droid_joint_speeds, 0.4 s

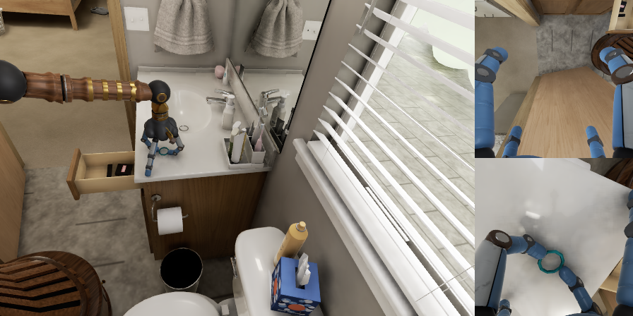R joints -54 48 95 80 131 79 39, 673 -178 136, 0 0 -100, -34 94 0, 36, tips 0 -30 162, 142 0 161, 0 26 161, -142 0 161. L joints -9 102 80 76 -100 -103 21, 704 576 738, 0 0 -100, 0 -100 0, 195, tips 0 110 179, 110 0 179, 0 -110 179, -110 0 179. Torso joints 528. Camera 63 -784 909, 68 30 -67, 51 -85 13

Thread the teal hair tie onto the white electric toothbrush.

[-0.04, 0.06, -0.01, 0.14, -0.04, 0.11, -0.05, 0.91, 0.000, 0.004, 0.000, -0.012, 0.000, 0.008, 0.000, -0.010, -0.004, 0.008, 0.000, 0.006, 0.00, 0.00, 0.00, 0.00, 0.00, 0.00, 0.00, 0.00, 0.000, 0.000, 0.000, 0.000, 0.000, 0.000, 0.000, 0.000, 0.000, 0.000, 0.000, 0.000, 0.000]
